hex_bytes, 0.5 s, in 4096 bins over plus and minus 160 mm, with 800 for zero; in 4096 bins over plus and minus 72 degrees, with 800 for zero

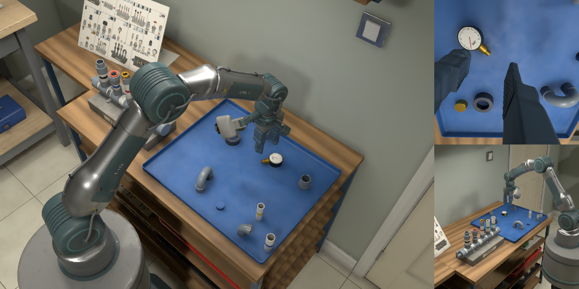R 151 1078 861, -3 100 -4, -80 -4 -60, 48. Base. Camera 1209, 1 78 63, 100 -1 0

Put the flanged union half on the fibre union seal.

D2C5699C682F7DD84677D800800800
